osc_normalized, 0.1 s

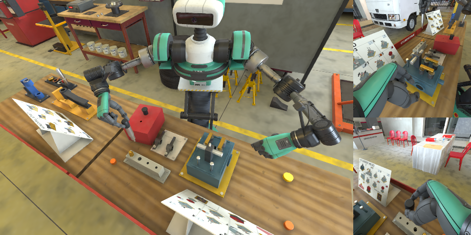R 543 -259 1156, 5 60 -79, 100 -8 0, 11, tips 15 28 124, 15 63 125, 7 45 63, -10 43 56, -22 42 51. L 505 273 1040, -47 -27 -84, -51 86 1, 12, tips 15 -28 124, 15 -66 126, 6 -43 74, -10 -40 66, -22 -39 60. Base. Camera 938 73 1647, -66 -19 -73, -17 98 -10

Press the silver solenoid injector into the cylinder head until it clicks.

[-0.032, 0.130, 0.030, 0.000, 0.000, 0.000, 1.00, 0.000, 0.000, 0.000, 0.000, 0.000, 0.000, 0.000, 0.000, 0.000, 0.000, 0.000, 0.000, 0.000, 0.000, 0.000, 0.000, 0.000, 0.000, 0.000, 0.000, 0.000, 0.76, 0.000, 0.000, 0.000, 0.000, 0.000, 0.000, 0.000, 0.000, 0.000, 0.000, 0.000, 0.000, 0.000, 0.000, 0.000, 0.000, 0.000, 0.000]
